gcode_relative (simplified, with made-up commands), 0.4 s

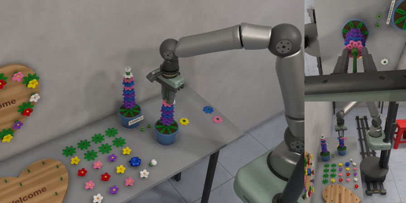R 446 296 225, 0 0 -100, 98 18 0, 26. Camera -311 879 1050, 62 -42 -66, -55 -83 1

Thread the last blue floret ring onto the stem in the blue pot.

G91 G1 X2.1 Y-11.4 Z2.3 A0.4 B0.1 C0.0 S56.8
